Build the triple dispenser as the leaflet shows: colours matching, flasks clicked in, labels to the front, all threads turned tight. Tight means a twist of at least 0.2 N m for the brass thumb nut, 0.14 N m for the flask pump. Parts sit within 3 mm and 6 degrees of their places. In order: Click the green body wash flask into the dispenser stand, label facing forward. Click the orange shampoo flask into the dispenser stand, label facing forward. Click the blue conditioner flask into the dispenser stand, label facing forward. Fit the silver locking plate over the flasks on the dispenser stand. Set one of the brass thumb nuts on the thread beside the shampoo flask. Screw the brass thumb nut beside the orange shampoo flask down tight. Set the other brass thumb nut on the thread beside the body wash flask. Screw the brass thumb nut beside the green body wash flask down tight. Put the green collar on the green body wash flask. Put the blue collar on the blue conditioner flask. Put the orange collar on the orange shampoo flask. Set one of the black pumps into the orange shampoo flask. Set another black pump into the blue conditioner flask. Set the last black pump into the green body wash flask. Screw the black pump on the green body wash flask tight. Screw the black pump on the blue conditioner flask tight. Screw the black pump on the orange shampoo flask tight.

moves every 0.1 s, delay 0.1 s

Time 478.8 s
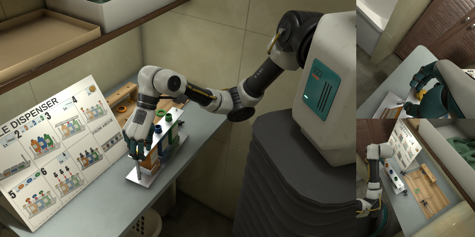C539 R477665415500600500458500409029t516525624i523569625m506569626r490540566l479539559e553652456

R473500512m499494498
R474500510m499491497
R478499503i499493500
R485499493i499493500m500499500
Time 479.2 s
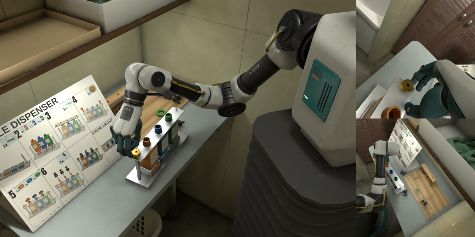C539 R466665419500600500458500409030t515525624i524571625m506568625r490540566l479539559e546648458

R495498484i500498500m500501501
R506498481i500501500
R517498483i500501500
R524499487
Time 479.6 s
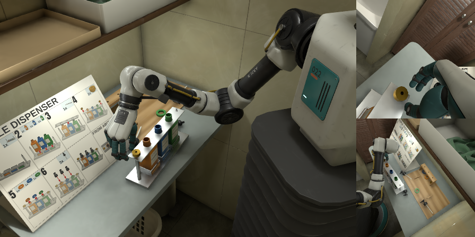C539 R465665414500600500458500409029t515525624i524568626m506569625r490540566l479539559e543650450

R526498488
R526498490t507504500
R523498496t507508500
R517499505t503504500
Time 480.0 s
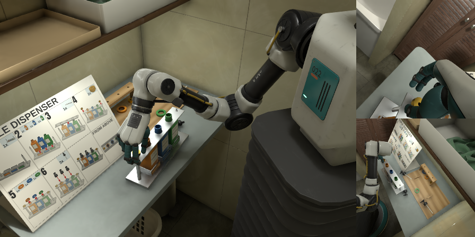C539 R474665410500600500458500409032t514522625i524569626m506569625r490540566l479539559e550654447

R507499513t500501500
R495499517t499499500
R485500515
R478499512
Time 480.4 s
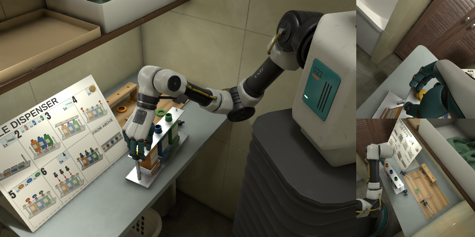C539 R476665415500600500458500409030t516525625i524569626m507572626r490540566l479539559e553652456

R473500513
R473500511m499491498
R477500503t499499500
R485499493i499493499m500499500
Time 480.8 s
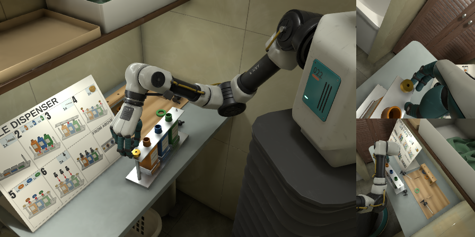C539 R466666420500600500458500409030t516525625i524571626m506568625r490540566l479539559e546648458

R495498484i500498500m500501500
R506498481i500500499
R517498482i500501500
R524498486
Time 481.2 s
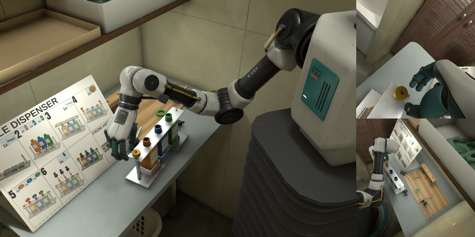C539 R465666414500600500458500409029t515525625i524568625m506569625r490540566l479539559e543650450

R527498488
R527499490t507504500
R524499496t508508499
R516499505t503504499
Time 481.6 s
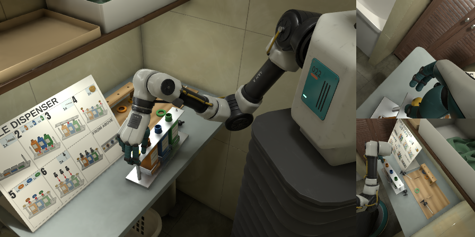C539 R475666410500600500458500409031t514523625i524569626m506569625r490540566l479539559e550654447

R506499513t500501500
R495499517t499499500
R485499516
R482499510
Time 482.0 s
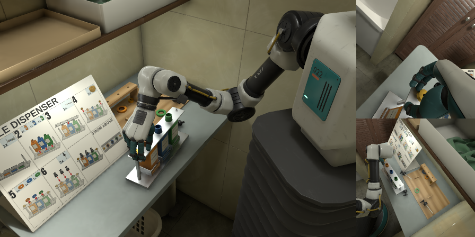C539 R476666415500600500458500409030t516525624i524569626m507571626r490540566l479539559e553652456

R486499507m499494499
R494500504t498498501m499491498
Rm499491498
Ri499496499m499491497
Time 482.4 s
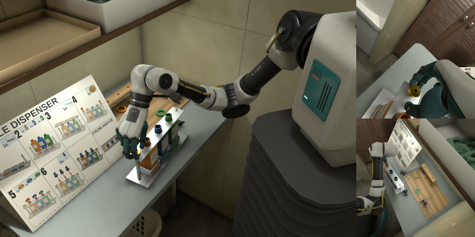C539 R472665417500600499458499409032t516526624i524572626m507574627r490540566l479539559e549650458

Rt499499500m499490497
R500500503t499498500i499494499
R491500507m500490497
R482499510i498493499m500490497
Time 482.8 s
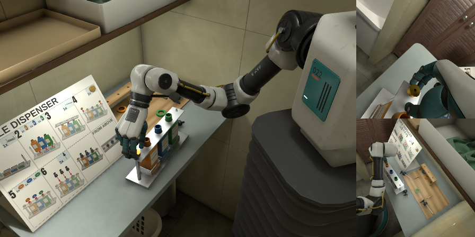C539 R471666417500600499458499409032t515525625i525573626m506571626r490540566l479539559e549650458

R479499505t500500499i498490499m500493498
R483500496t500501500i498489498m500503501
R492499486i500498499m501506502
R502498481i501503500
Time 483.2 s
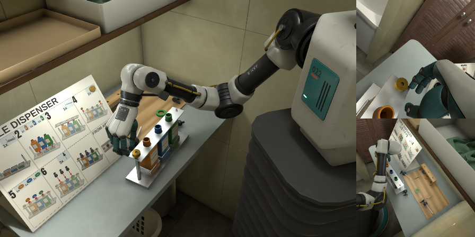C539 R463666419500600500458500409025t515524624i523564625m506564624r490540566l479539559e543648455

R514497482i501504501m500503501
R522498486
R526499488
R527499489t506502500
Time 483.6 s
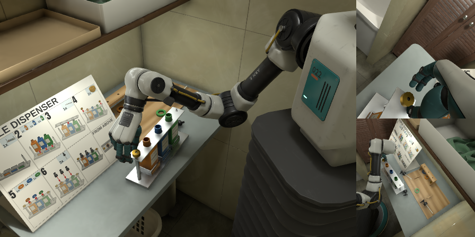C539 R469666412500600500458500409033t508521625i524568625m506569625r490540566l479539559e546651449

R525499493t509507499
R519499502
R510499511t501501500
R499499517t499499500
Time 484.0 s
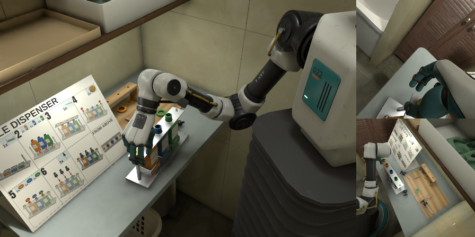C539 R478666411500600500458500409028t517526624i524568625m506569625r490540566l479539559e553654449

R488499516
R479499513t499500500
R473499512
R473500512m499491498
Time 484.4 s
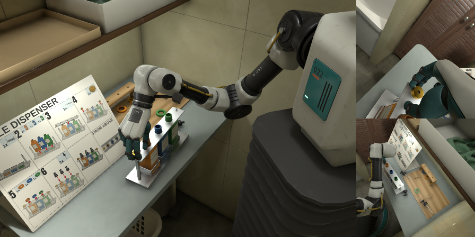C539 R472665417500600499458499409031t517527624i524570626m507575627r490540566l479539559e550651458

R476500506t498498500m500493498
R484500497t499499500i498493498m500499499
R505496487i499497499m500501500
R523493484i499500500
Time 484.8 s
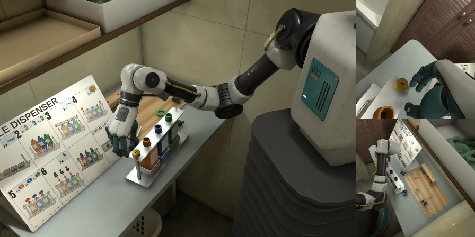C539 R464666419500600500458500409028t515525624i524568625m506567625r490540566l479539559e543648455

R523496488i500501501
R510500495
R501502499
R499502500
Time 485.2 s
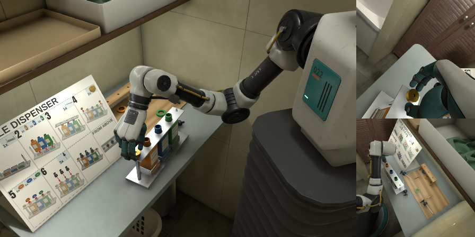C539 R471665414500600500458500409029t515525624i523569626m506568625r490540566l479539559e548651453

R500501500
hold
hold
Rt500505500i500494499m500495500
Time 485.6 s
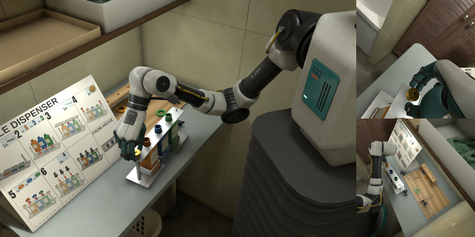C539 R470666415500600500458500409029t515525624i523569626m506568625r490540566l479539559e548651453

Rt500510500m500491500
Rt500507500i500495500m500495500
Rt500499500i500501500m500499500
Rt502515495i499493498m500492496r500500499l500500499
Rt504532486i498484494m499484492r500500497l500500497
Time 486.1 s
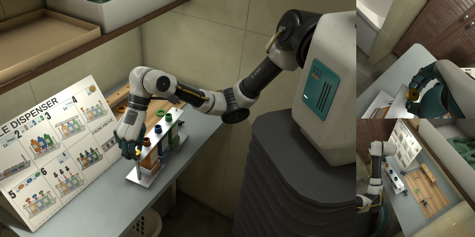C539 R471666415500600500458500409021t515529625i524565626m506564626r490540566l479539559e548651453

Rt506542478i497478491m499479489l501500497
Rr500500497
Rm498479489r500500497l501501498
Rl501501498
